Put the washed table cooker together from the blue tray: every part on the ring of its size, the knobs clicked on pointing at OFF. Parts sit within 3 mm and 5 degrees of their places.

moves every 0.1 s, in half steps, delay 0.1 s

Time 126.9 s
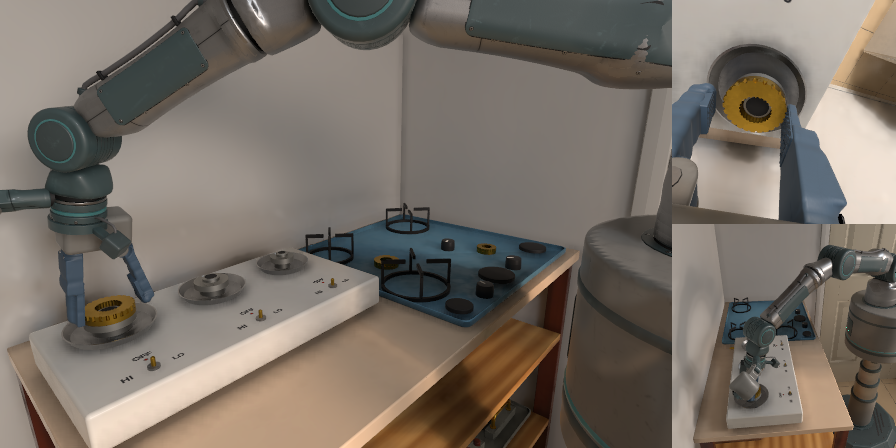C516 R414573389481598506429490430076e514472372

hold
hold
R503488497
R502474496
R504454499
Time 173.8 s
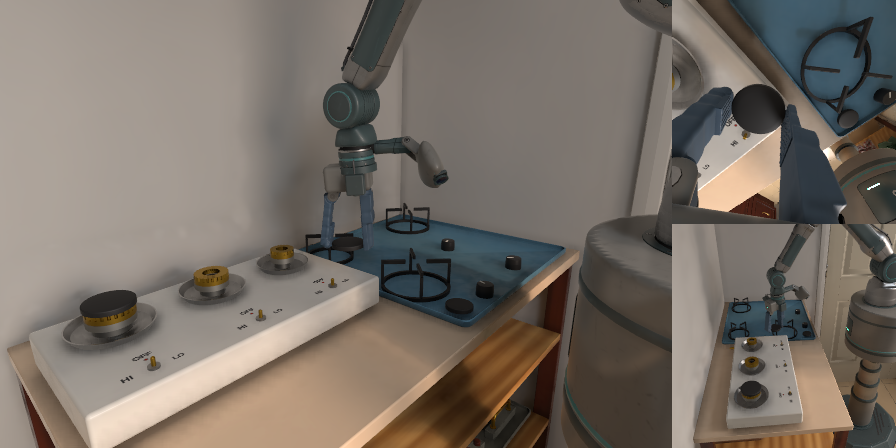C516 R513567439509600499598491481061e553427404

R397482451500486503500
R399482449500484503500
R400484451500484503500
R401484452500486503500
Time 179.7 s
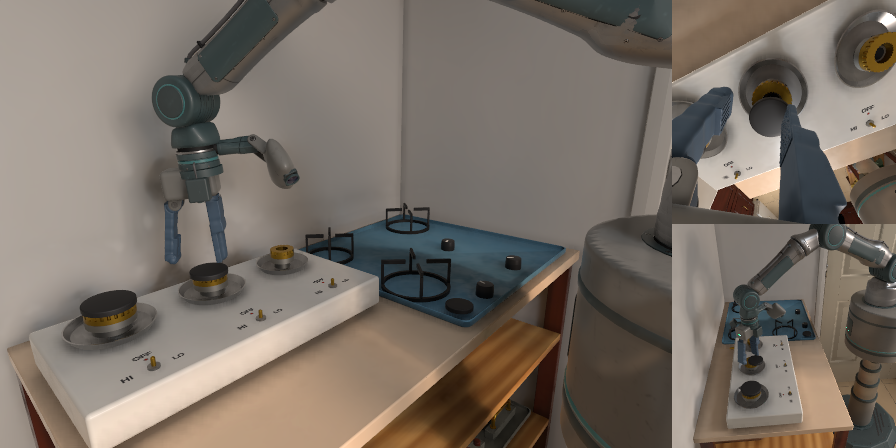C516 R454564422508600500599492508069e527452391

R507496496
R517498489
R529500484
R532504481
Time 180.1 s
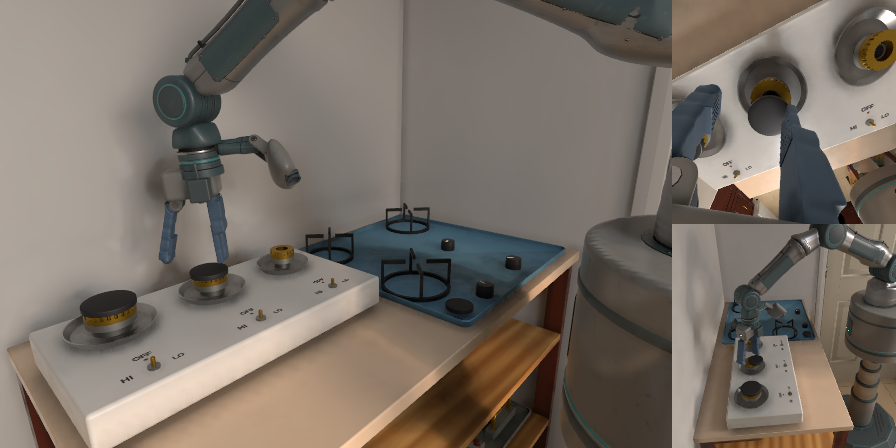C516 R455564421508600500599492508072e527451391

R525512485
R514520492
R506520497
R503514500
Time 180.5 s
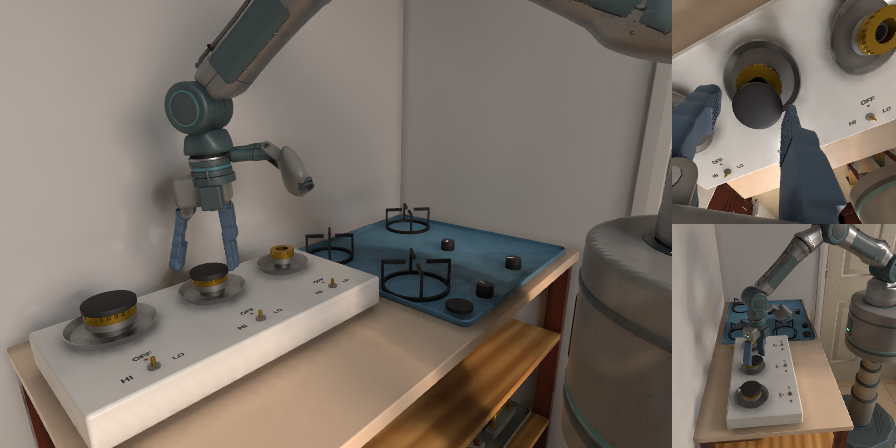C516 R460568419508600500599492508072e528449390

R503508500
hold
R504500499
R503498500501500501487
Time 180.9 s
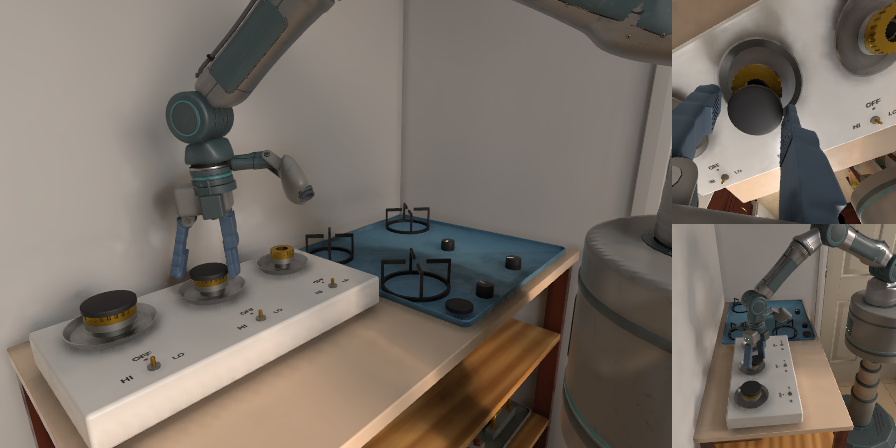C516 R460570419508600500599492508072e528450390

hold
hold
hold
R504496499500500500497
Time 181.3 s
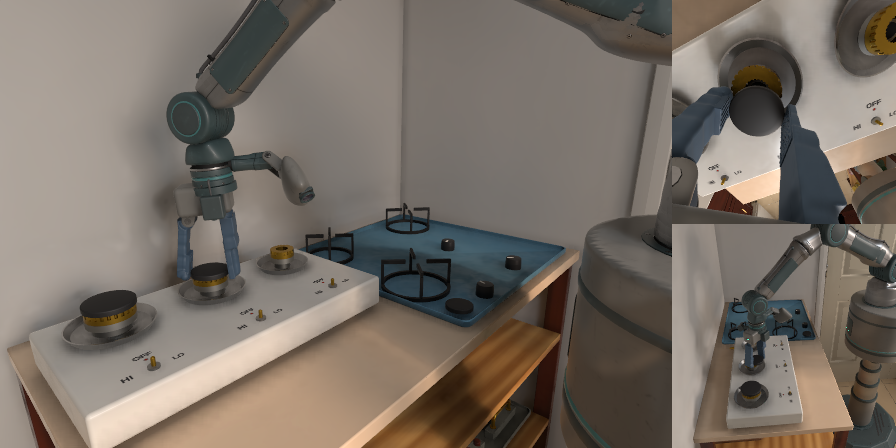C516 R460570419508600501599492508061e528449390

hold
hold
hold
R500492506
R497488514
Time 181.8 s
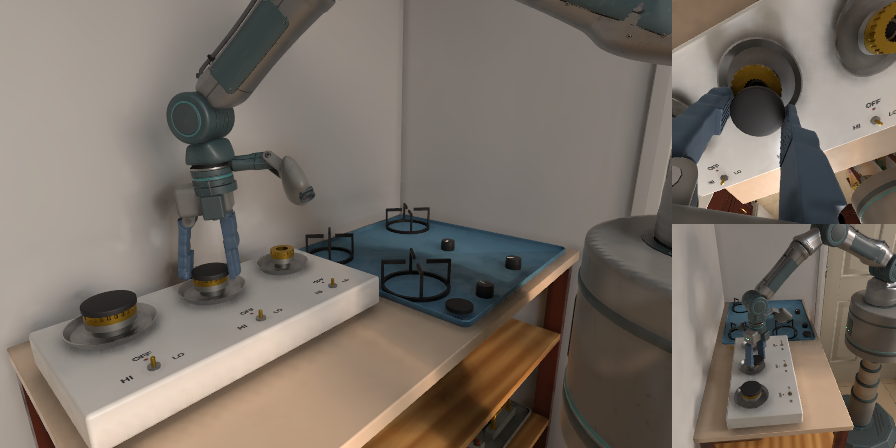C516 R460570419508600501599492508061e528450390

R493490522
R493496525
R496502517
R500506506
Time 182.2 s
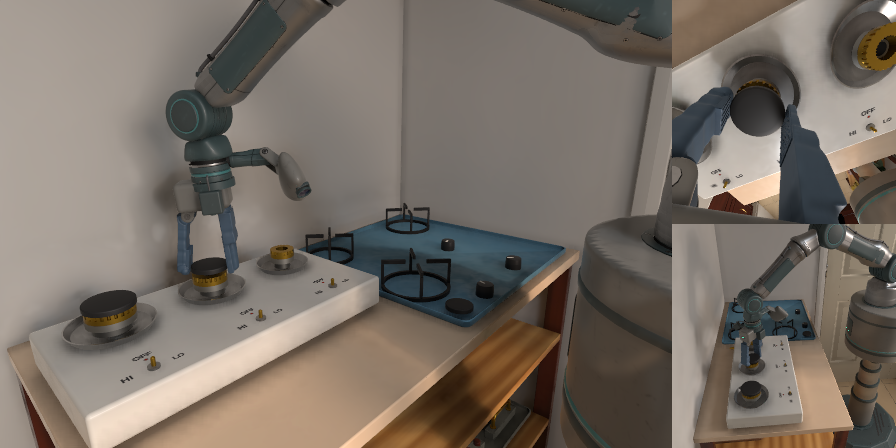C516 R458570424508600501599492508061e527452393

R503510500
R504510499
R504506499
hold
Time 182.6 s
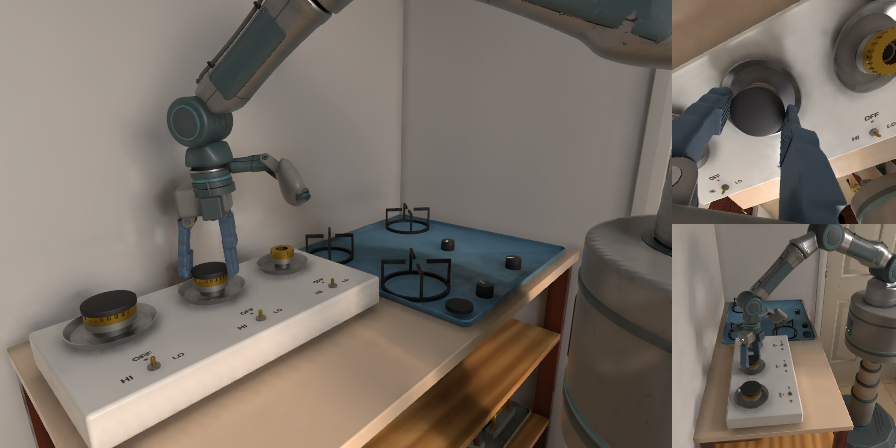C516 R458572424508600501599492508061e527453393

hold
R504502499500500500510
R504502499500500500509
hold
hold
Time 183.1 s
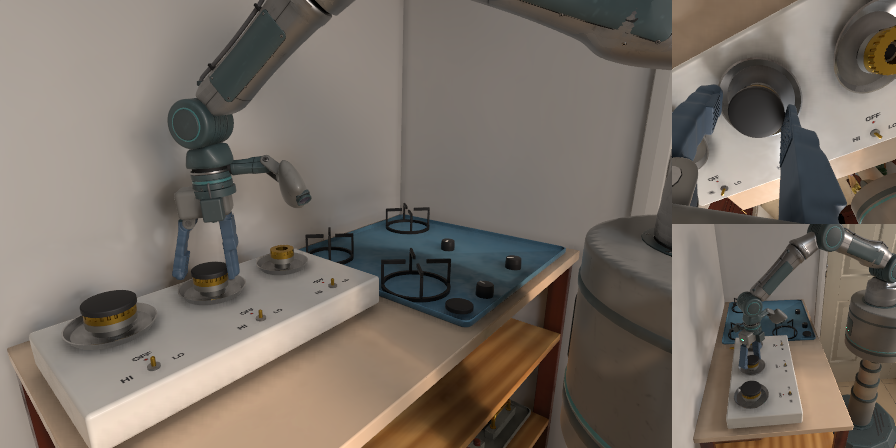C516 R458573424508600501599492508070e526454393

hold
hold
R501496499
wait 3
R506482500
R510464499
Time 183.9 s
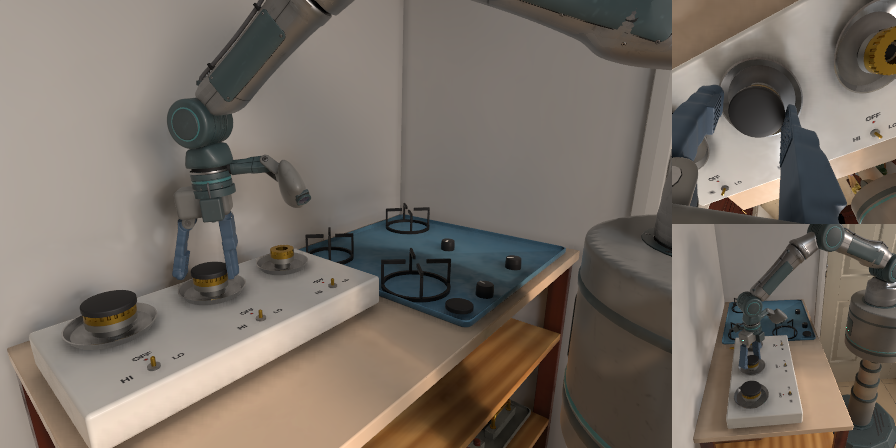C516 R458572424508600501599492508070e527453393

R514444501500504500500
R520438501500508500500
R532454503501516501500
R549480503501526501500
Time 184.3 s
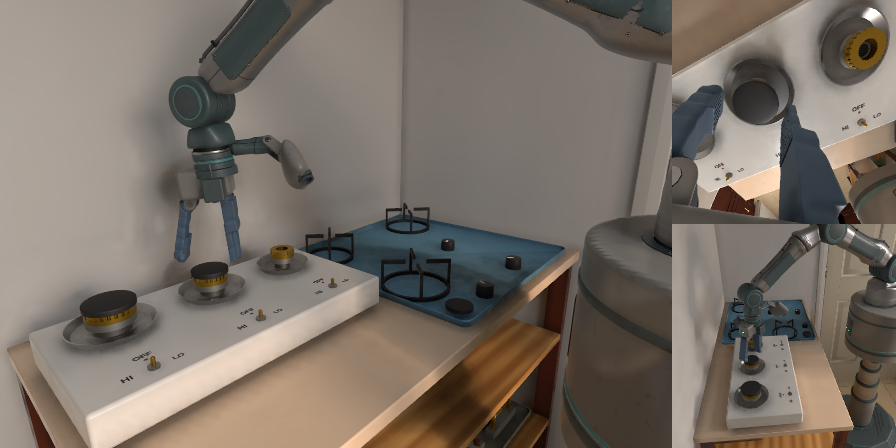C516 R461562424507600501600493504070e531444392

R562500505504534502500
R568508506504538502460
R571510503506540500460
R572510504504540499460
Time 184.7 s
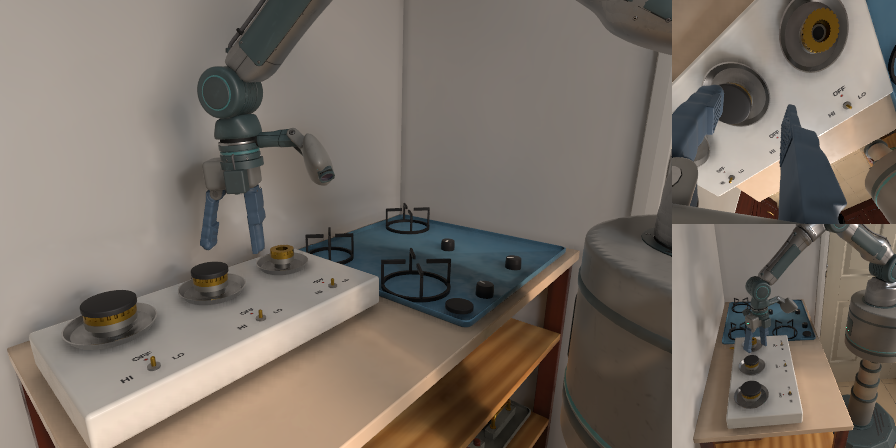C516 R473562425506600502598494479070e537436393

R571510506504540499500
R571510506503540500460
R571508506504540499470
R573508506504538499500
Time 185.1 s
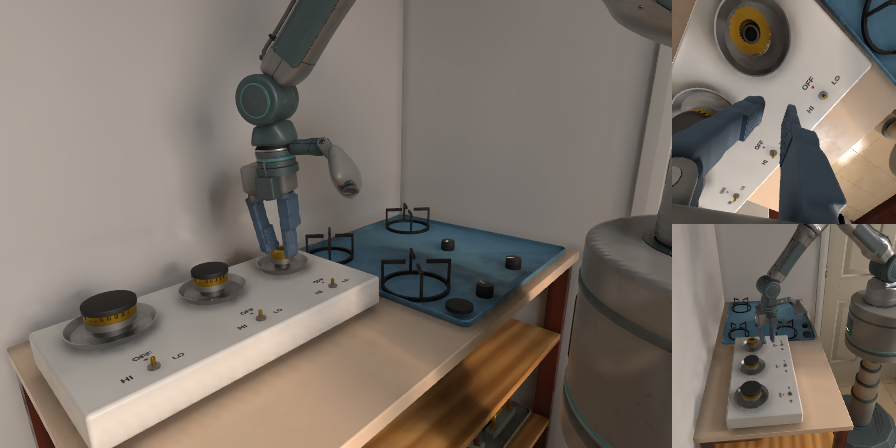C516 R488565426507600503587495451003e543431394

R572510504504538499500
R572510504503540497500
R572510504503540497500
R572510504503540497500
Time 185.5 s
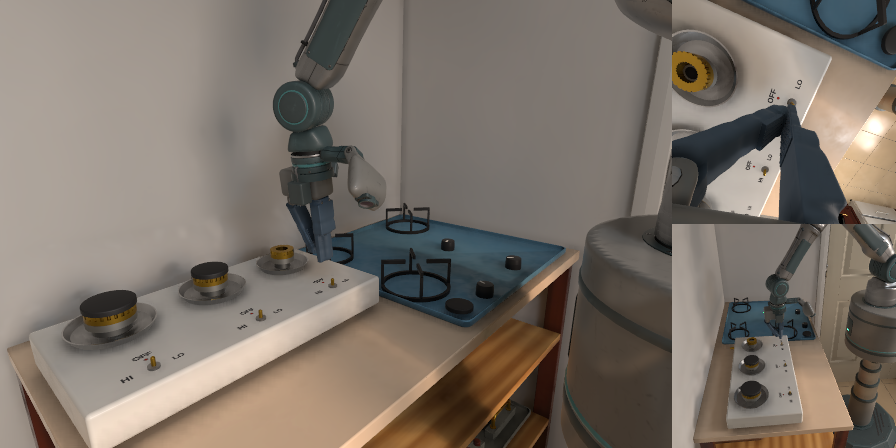C516 R502567427509599504570496428000e548427396

R572510504504540496500
R572510504504540496500
R572510504503538497500
R572510504503538497500
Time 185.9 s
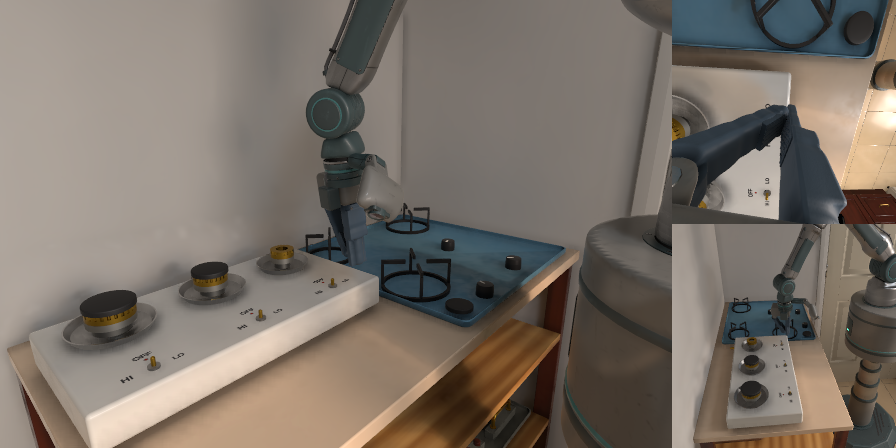C516 R517570428513599504546497411000e552425398

R572510504503540497500
R572510504503540494500
R572510504503540494500
R572510504502540496500
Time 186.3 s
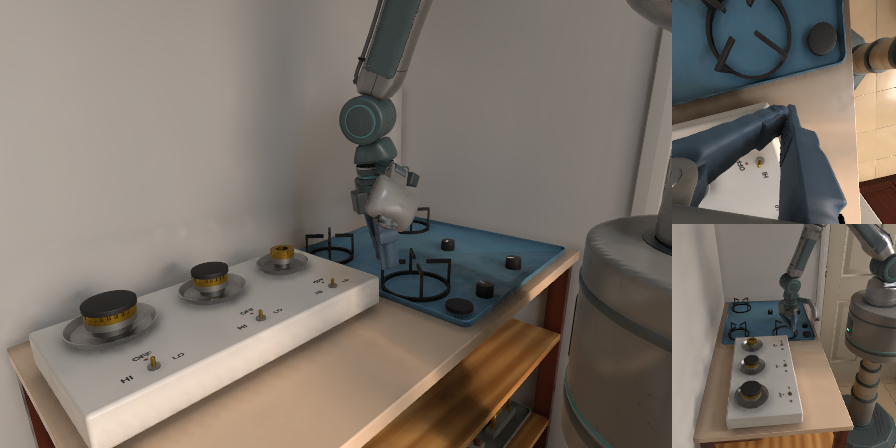C516 R531573429516599502519499402000e556424402

R572510504502540496500
R573510503502538496500
R571512503500538494500
R564516504502534496500
